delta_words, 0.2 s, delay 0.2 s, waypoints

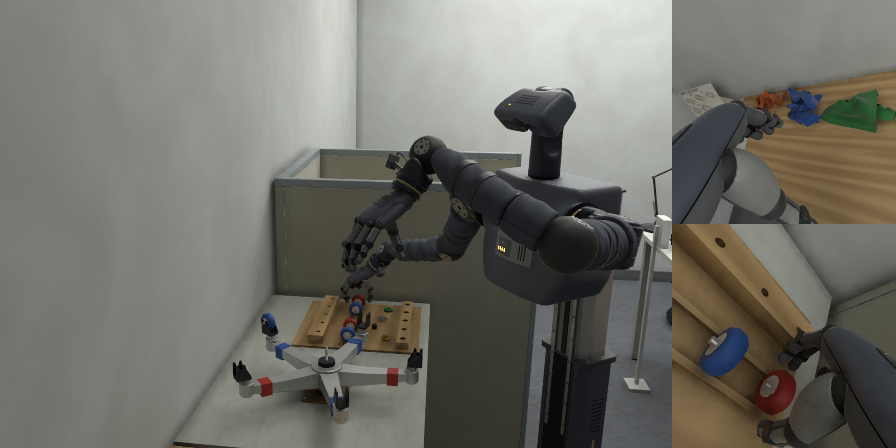R 81 878 2238, 3 98 22, -99 0 15, 63, tips 15 8 124, 24 86 125, 7 86 125, -10 40 66, -21 39 60. L 73 393 1205, 0 100 0, 90 0 43, 96, tips 15 12 123, 21 -106 124, 4 -106 125, -13 -107 122, -28 -104 102. Base. Camera 1672, 0 26 97, 100 0 0

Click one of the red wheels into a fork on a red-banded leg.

R right 0 tipaway 0 close 10t500504500i500495500m500495500r500500500l500500500 L right 0 B500500500
